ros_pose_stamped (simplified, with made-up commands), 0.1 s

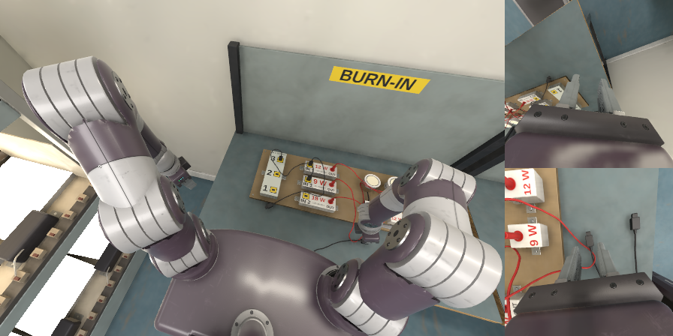R 317 -376 84, 4 -39 -92, -99 -13 1, 32. L 287 329 264, 17 -12 -98, 57 82 0, 36. Base. Camera 9 18 891, 52 14 -84, 25 -97 0
right_pose: {position: {x: 0.3170, y: -0.3757, z: 0.0840}, orientation: {x: 0.736, y: -0.646, z: 0.148, w: 0.138}}
right_gripper: {position: 0.0318}
left_pose: {position: {x: 0.2870, y: 0.3293, z: 0.2639}, orientation: {x: 0.299, y: 0.948, z: -0.030, w: 0.100}}
left_gripper: {position: 0.0358}
base: {forward: 0.0000, left: 0.0000, turn_left: 0.000}

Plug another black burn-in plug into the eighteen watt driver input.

right_pose: {position: {x: 0.3180, y: -0.3746, z: 0.0652}, orientation: {x: 0.738, y: -0.644, z: 0.151, w: 0.135}}
left_pose: {position: {x: 0.2870, y: 0.3293, z: 0.2637}, orientation: {x: 0.299, y: 0.948, z: -0.030, w: 0.100}}
base: {forward: -0.0001, left: 0.0000, turn_left: 0.000}
